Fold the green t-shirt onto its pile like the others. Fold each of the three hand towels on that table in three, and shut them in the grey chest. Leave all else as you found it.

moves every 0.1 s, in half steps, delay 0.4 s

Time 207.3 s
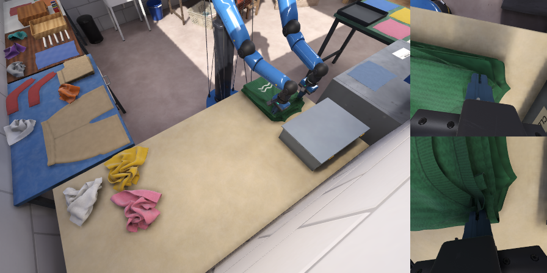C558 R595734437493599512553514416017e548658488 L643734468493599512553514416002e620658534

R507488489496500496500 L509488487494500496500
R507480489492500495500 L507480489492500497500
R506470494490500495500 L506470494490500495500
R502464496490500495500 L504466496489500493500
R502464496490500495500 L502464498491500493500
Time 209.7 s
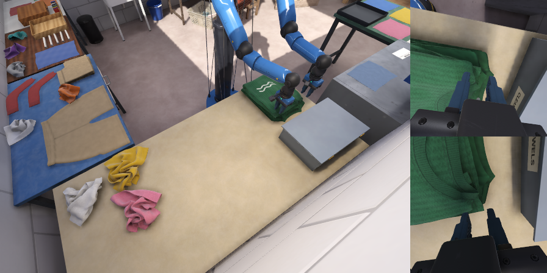C558 R598723432500600500553500415030e545663493 L646723463500600500553500415030e618663540

R461492569496500496500 L451490568496500498500
R461494569 L453494566496500498500
R459496567498500498500 L455496564498500498500
R459498565496500498500 L455498566498500498500
R457498567496500498500 L455498566498500498500
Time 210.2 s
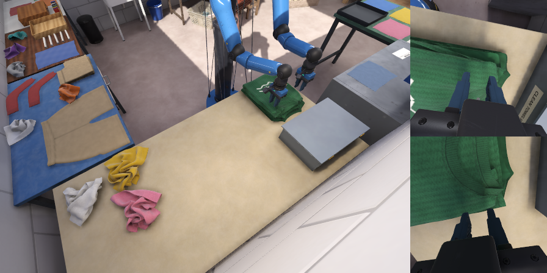C558 R591720446502600497553496415030e536673505 L637720476502600497553496415030e611673553

R453500570 L453498568498500498500
R451502572 L451500570
R448502576 L448504576
R446504578 L448506576
R448508576 L451506572
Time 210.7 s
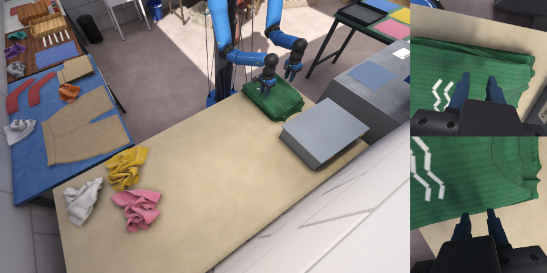C558 R578719466505600493553491416030e518682525 L623719496504600493553492416030e602682577

R455510566 L457510563
R468518549504500502500 L467520547504500504500
R478530532508500505500 L478530530508500505500
R489542517511500507500 L489540517511500507500
R495544508511500507500 L495544508511500507500
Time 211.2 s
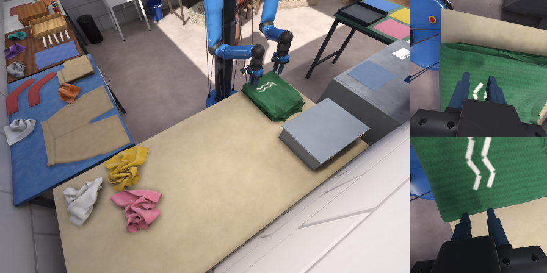C558 R565720485505600493553491416030e504684539 L610720514505600493553491416030e598684595

R498530502 L498532502
R498516500 L500514500
R498512502 L500510502
R500512502 L498512502
R500514500 L498514500
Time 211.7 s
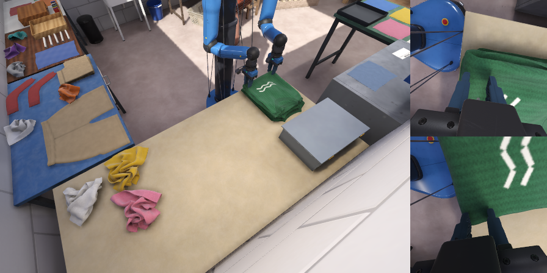C558 R560729493500600500553500415030e498683543 L605730523500600500553500416030e597683601

R500514500 L500514500
R500512500 L502512500
R500508500 L500508500
R500504500 L500504500
L500502500
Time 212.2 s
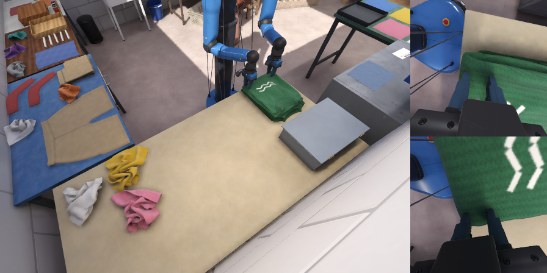C558 R559733493500600500553500415030e498683544 L604733523500600500553500415030e597683602

hold
R500502500
R500500500 L500500500
R500490500 L500490500
R500478500 L500478498
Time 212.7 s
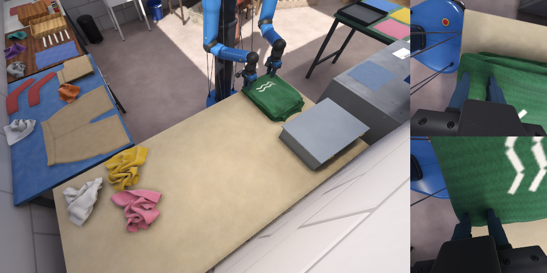C558 R560734493500600500553500415030e498683544 L605735523500600500553500415030e597683602

R504464496498500498500 L504464496498500498500
R505454492496500496500 L506454494496500496500
R509452487489500493500 L509450487489500493500
R513452483483500489500 L513452481483500489500
R516454477481500489500 L514456477481500489500
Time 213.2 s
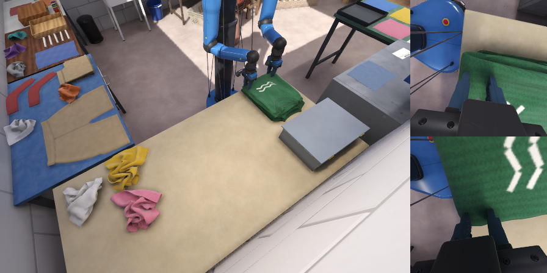C558 R560730493500600499553499415030e498683543 L605730522500600499553499415030e597683601

R518456475481500489500 L518458475481500487500
R516466475485500489500 L516464477485500489500
R513476481489500493500 L513474481489500493500
R507488489494500496500 L507488487494500496500
hold
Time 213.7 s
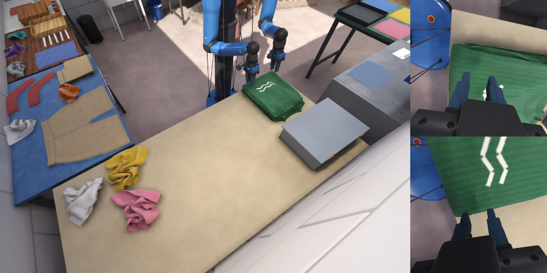C558 R564717488509598485553482417030e498683543 L608717517510598485553482417030e598683602

hold
L500500502
hold
B500494498
B501483495
B502471493
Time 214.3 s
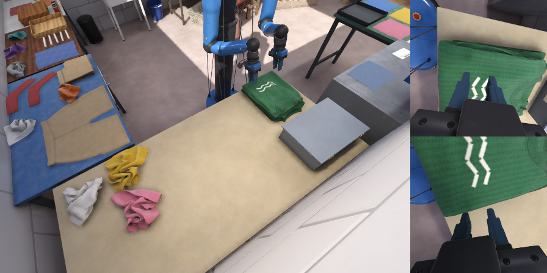C558 R565714485513597480552476418030e498683543 L610714514513597480552476418030e598683602

B503461490
B503454487
B503449486
B503447486
B502447486
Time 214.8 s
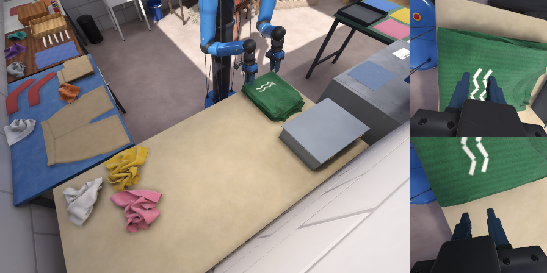C558 R557714480512597479551476417030e492683540 L603714509512597479551476417030e592683597

B502451486
B502458488
B502467491
R504498502 B502477494
B501489497
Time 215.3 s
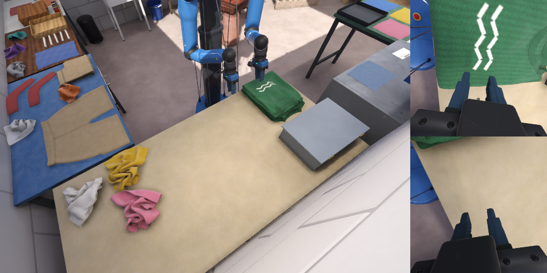C558 R524714462511597479545476414030e462683525 L571714487511597479545476414030e566683576

B501498494
B503501484
B507500471
B510499458
B512499447
